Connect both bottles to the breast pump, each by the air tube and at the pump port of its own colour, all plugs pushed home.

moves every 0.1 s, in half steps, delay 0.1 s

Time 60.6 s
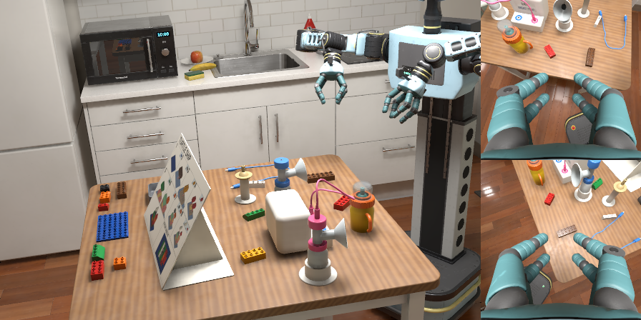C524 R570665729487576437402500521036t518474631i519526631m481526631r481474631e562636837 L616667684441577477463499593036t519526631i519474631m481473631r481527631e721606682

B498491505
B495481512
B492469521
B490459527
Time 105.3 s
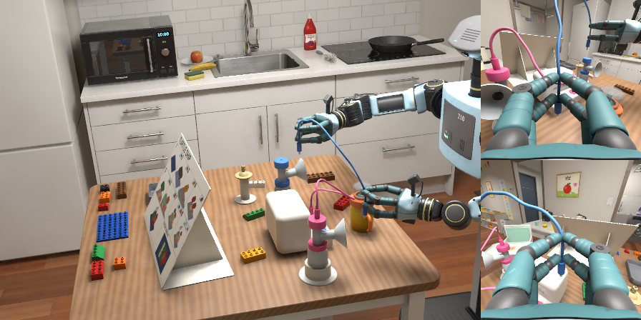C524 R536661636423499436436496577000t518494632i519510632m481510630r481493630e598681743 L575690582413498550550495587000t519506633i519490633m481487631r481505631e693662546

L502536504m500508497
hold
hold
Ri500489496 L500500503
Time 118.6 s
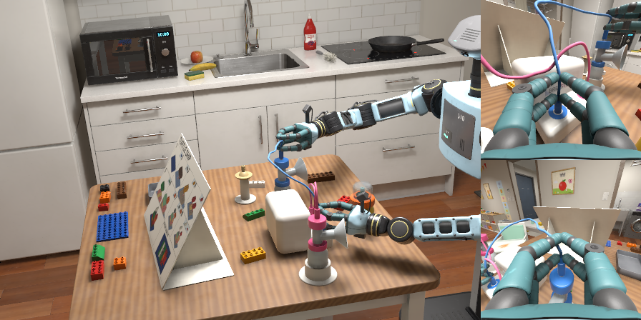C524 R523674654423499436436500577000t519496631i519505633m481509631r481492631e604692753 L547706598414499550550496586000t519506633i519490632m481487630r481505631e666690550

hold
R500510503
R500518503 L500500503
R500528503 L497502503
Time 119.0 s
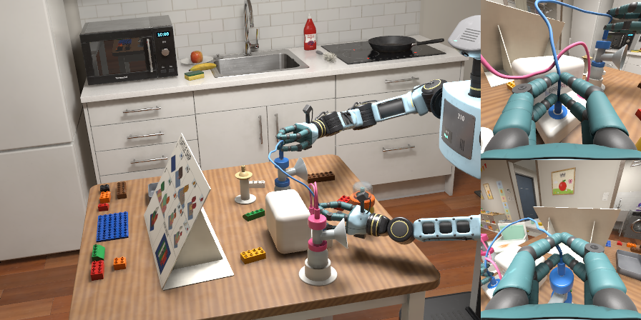C524 R523674654423499436436500577000t519496631i519505633m481509631r481492631e604692753 L547706598414499550550496586000t519506633i519490632m481487630r481505631e666690550

R497536503 L495502503
R493544505 L492504500
R489550503501500496500 L489506501
R489550503 Lt500489495i500515494m500509497r500490496
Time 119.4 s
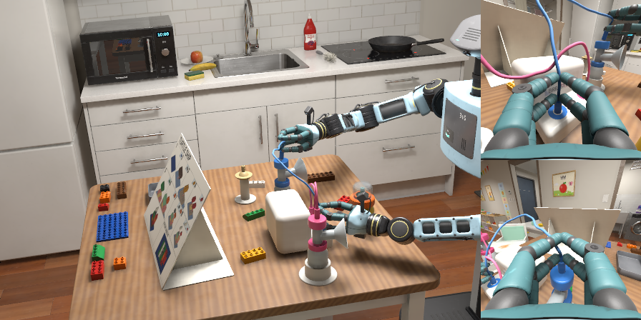C524 R524675654424497435435499576000t519496631i519505633m481509631r481492631e604694753 L547706598414498550550496586000t519506633i519490632m481487630r481505631e665690551

Lt500488495i500516493m500510496r500489495
R490532499 L496502502t500487494i500517492m500511495r500488494
R493518499 L501500501i500519491m500513495r500487493
R494510497e495482506 L501498501t500488495i500516493m500510496r500490495
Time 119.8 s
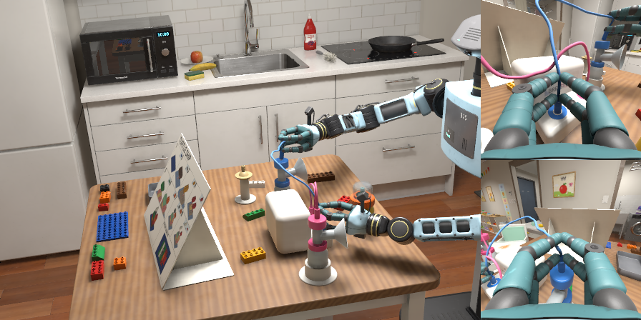C524 R524675654424496435435499576000t519496631i519505633m481509631r481492631e605695752 L547706598414498550550496586000t519506633i519490633m481487630r481505631e665690551

R496504499e495482506 Lt500490496i500513495m500508498r500492497
R497504500
Lr500492496
hold
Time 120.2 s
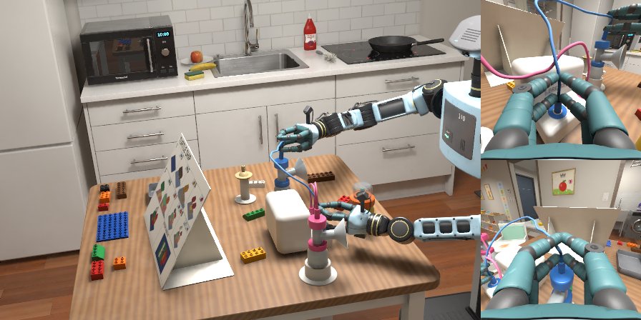C524 R523675654424499436436500577000t519496631i519505633m481509631r481492631e604693753 L547706598414499550550496586000t519505633i519489633m481488631r481505631e666690550

Li500514494
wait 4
L500498503
hold
hold
R499514501 L497500503
R497522503
R497528503 L495502503
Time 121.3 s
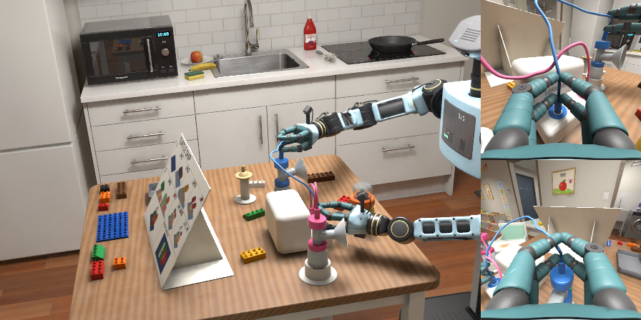C524 R523675654424499436436500576000t519496631i519505633m481509631r481492631e604692753 L547706598414499550550496586000t519505633i519489633m481488631r481505631e666690550

R495536503 L493502502
R493542502 L493504502
R492546503 L490504502
hold
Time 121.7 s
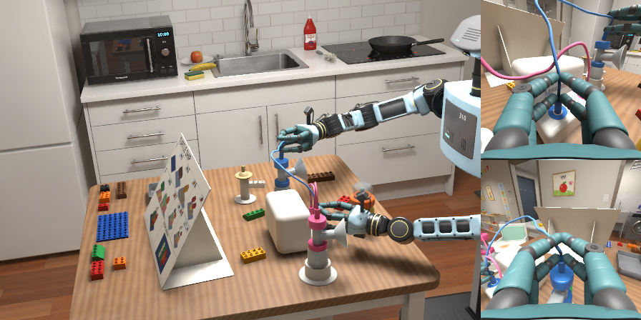C524 R524675654424497435435499576000t519496631i519505633m481509631r481492631e604694753 L547706598414498550550496586000t519505633i519489633m481488631r481505631e665690551

Lt500489495i500515494m500508497r500490496
Li500516493m500510496r500489495
L493504502t500488494i500518492m500511495r500488494
Lt500487493i500519491m500512494r500487493
Lm500513494r500486493
Lt500490495i500514494m500507497r500492496
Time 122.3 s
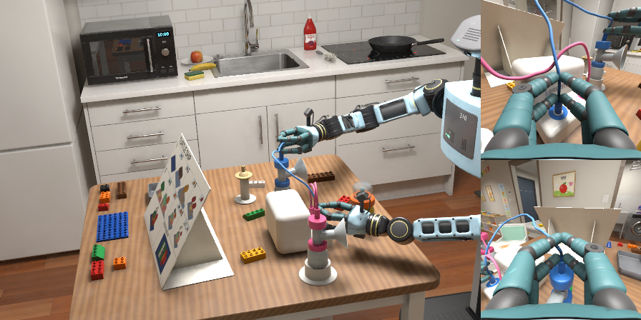C524 R523676654424496435435499576000t519496631i519505633m481510631r481492631e605695752 L546706598414498550550496586000t519506633i519489633m481488630r481505631e665690551

hold
R495530503 L495504503
R496516502 L497502503
R497508503 L500500503
R497502503
R500500503 L503498503
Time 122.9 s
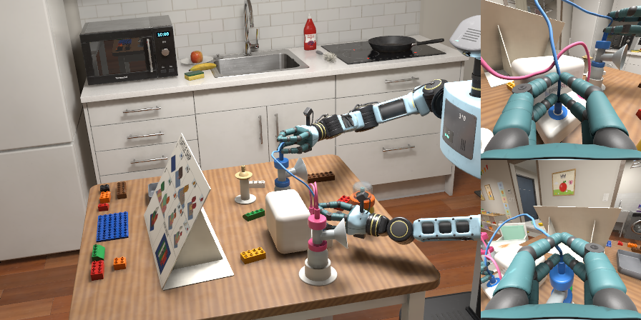C524 R523676654424498435435499576000t519496631i519505633m481509631r481492631e604694753 L546706598414498550550496586000t519506633i519489633m481488631r481505631e665690550

R501496501
R503496503
R503496503
R503496503
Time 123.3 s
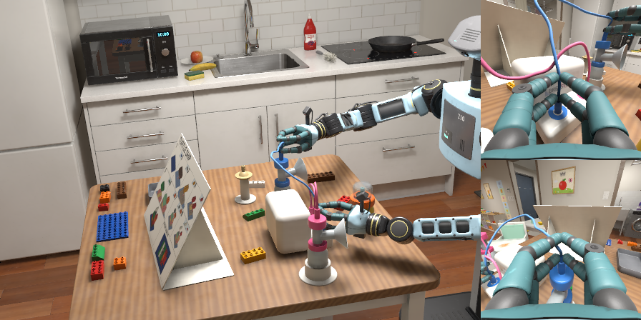C524 R523675654423500436436500577000t519496631i519505633m481509631r481492631e604693753 L546706598414499550550496586000t519506633i519489633m481488631r481505631e666690550

hold
hold
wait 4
Rt500519488i500468477m500470481r500530481 L504500504t500492496i500511495m500506498r500494497
R503500503t500504495i500487489m500486492r500513492 Lt500503498i500501497m500498499r500504499
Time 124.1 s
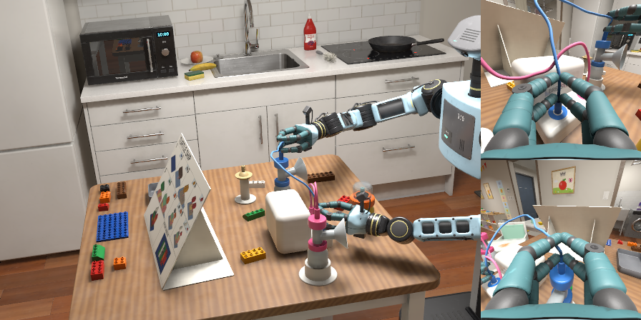C524 R523675654424500436436500576000t519496631i519505633m481509631r481492631e604693753 L547706598414499550550496586000t519506633i519489633m481488631r481505631e666690550

R507500507t500486500i500511497m500508499r500491499 L510498498t500515498i500490498m500490500r500516500
R515496513t500480501i500520499m500516500r500483500 L517496493t500519499i500485499m500488501r500519501
R528492525t500478501m500518500r500482500 L532492485t500517500i500485500m500489501r500517501
R543488536t500483500m500512501r500483500e518494546 L548488476t500508500i500491500r500509500
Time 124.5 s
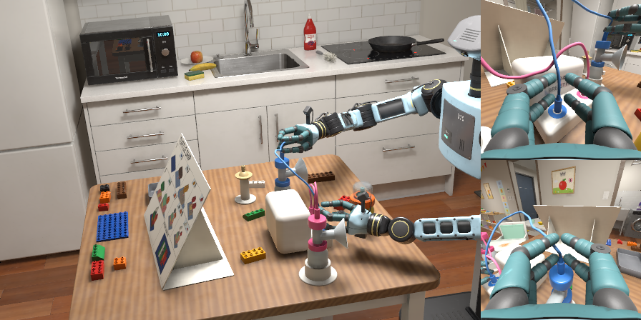C524 R524675654423500436436500577009t519486630i519512630m481514630r481486630e604693754 L548706597414499550550496586018t519517631i519483631m481481631r481516631e667689550

R559480548t500494500m500505500r500494500 L565482464i500497500m500497500
R571472558t500501500r500499500 L580478456m500499500
R579462565t500504500r500503500 L591468450
R580458566t500503500m500499500 L596460446
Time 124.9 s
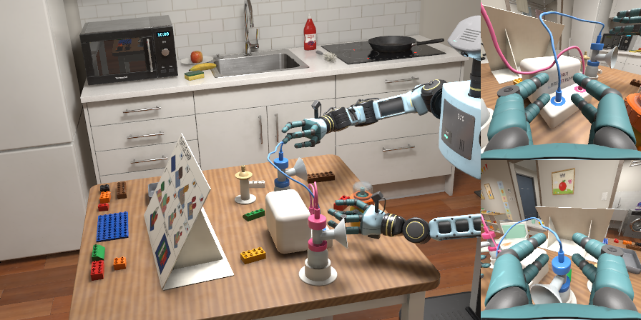C524 R532672661423499436436500577037t519472631i519525631m481526631r481473631e608692763 L557704592413499550550496587034t519525631i519475631m481475631r481525631e676683547

R568462556e538468563 L596452446
R552472541 L589450451e570404506
R530482524 L570456461e557424511
L549466472e542450510
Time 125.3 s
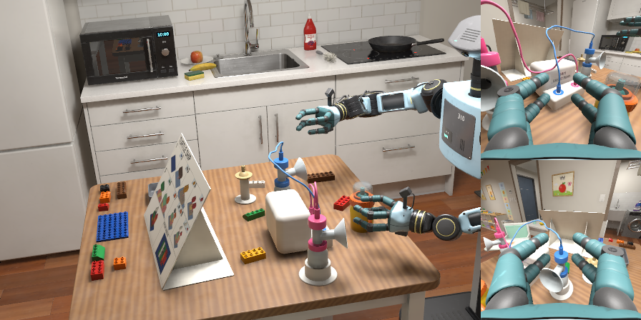C524 R543666671423499436436500577034t519475631i519525631m481525631r481475631e614688774 L573697583413499550550496587034t519525631i519475631m481475631r481525631e690666546

L529480483
hold
hold
R503500503
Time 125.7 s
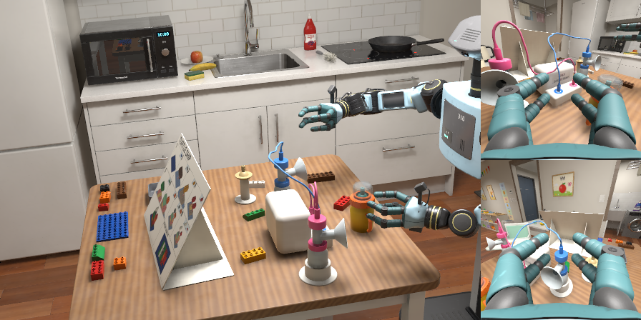C524 R545665672423499436436500577034t519475631i519525631m481525631r481475631e615687776 L579693579413499550550496586034t519525631i519475631m481475631r481525631e695659547

hold
hold
hold
hold
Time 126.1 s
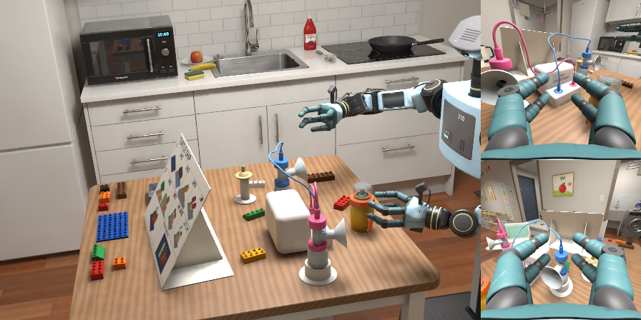C524 R545665672423499436436500577034t519475631i519525631m481525631r481475631e616687776 L579693579414498550550496586034t519525631i519475631m481475631r481525631e695659547

hold
hold
hold
hold
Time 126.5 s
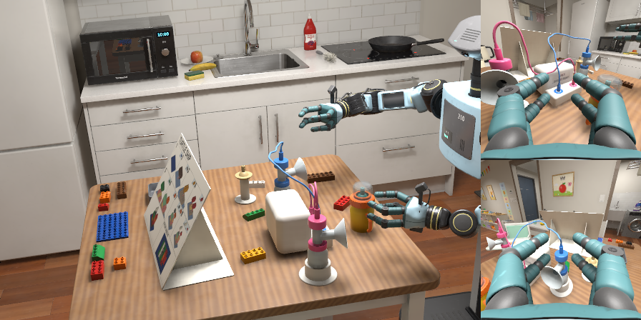C524 R545665672423499436436500577034t519475631i519525631m481525631r481475631e616687776 L579693579414498550550496586034t519525631i519475631m481475631r481525631e695659547

done
